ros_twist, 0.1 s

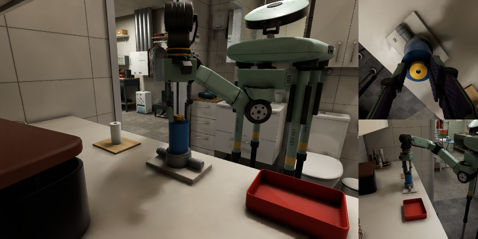R 702 -18 167, 0 0 -100, 85 -53 0, 36. Base. Camera 1092 362 297, -69 -67 -26, -70 72 0

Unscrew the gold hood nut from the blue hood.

twist: {linear: {x: 0.001, y: 0.001, z: 0.006}, angular: {x: 0.00, y: 0.00, z: -2.08}}
gripper: {position: 0.036}
cmd_vel: {linear: {x: 0.000, y: 0.000}, angular: {z: 0.00}}
